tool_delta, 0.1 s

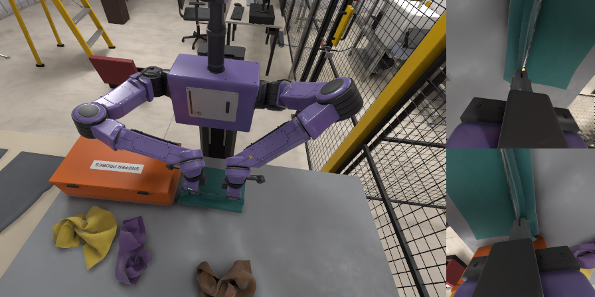R -78 746 375, 0 100 1, -15 1 -99, 2. L 71 746 354, 0 100 1, 14 0 99, 2. Base. Camera 1657, 4 78 62, 100 -4 0

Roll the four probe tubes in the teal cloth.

R500498501500500500499 L499503500500500500498 B500500500
